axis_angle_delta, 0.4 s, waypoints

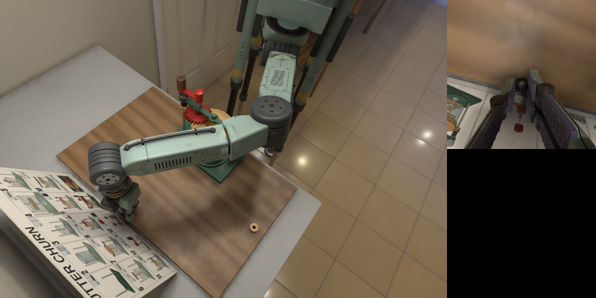R 819 -217 34, 0 0 -100, 1 100 0, 16. Base. Camera 1025 50 807, -54 -11 -84, -36 93 11

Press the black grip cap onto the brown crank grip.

position: -9.8 0.4 10.4; rotation: -0.02 0.03 -1.00 5.5; gripper: 0.9
